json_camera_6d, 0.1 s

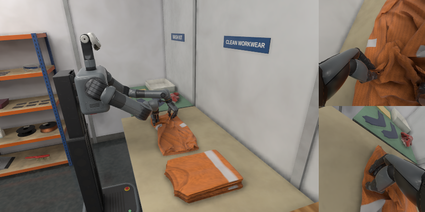R -44 148 1674, 7 97 25, 0 -25 97, 30, tips 17 24 124, 26 70 125, 6 70 124, -15 70 121. L 108 99 1717, -13 88 47, -86 -33 39, 1, tips 16 -32 125, 24 -50 125, 6 -49 126, -13 -48 121. Base. Camera 791, -6 -92 -38
{"right": {"position": [-0.044, 0.148, 1.674], "rotation": [-0.997, 0.073, 0.014, -0.005, -0.248, 0.969], "gripper": 0.030, "thumb": [0.017, 0.024, 0.124], "index": [0.026, 0.070, 0.125], "middle": [0.006, 0.070, 0.124], "ring": [-0.015, 0.070, 0.121]}, "left": {"position": [0.108, 0.099, 1.717], "rotation": [-0.496, 0.350, -0.795, -0.859, -0.331, 0.390], "gripper": 0.001, "thumb": [0.016, -0.032, 0.125], "index": [0.024, -0.050, 0.125], "middle": [0.006, -0.049, 0.126], "ring": [-0.013, -0.048, 0.121]}, "base": [0.000, 0.000, 0.000]}

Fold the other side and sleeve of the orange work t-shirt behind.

{"right": {"position": [-0.044, 0.149, 1.675], "rotation": [-0.997, 0.072, 0.013, -0.005, -0.246, 0.969], "gripper": 0.030, "thumb": [0.017, 0.023, 0.123], "index": [0.026, 0.070, 0.125], "middle": [0.006, 0.071, 0.124], "ring": [-0.014, 0.070, 0.121]}, "left": {"position": [0.114, 0.099, 1.719], "rotation": [-0.473, 0.353, -0.808, -0.870, -0.330, 0.365], "gripper": 0.000, "thumb": [0.017, -0.041, 0.123], "index": [0.024, -0.046, 0.124], "middle": [0.006, -0.046, 0.124], "ring": [-0.012, -0.048, 0.121]}, "base": [0.000, 0.000, 0.000]}
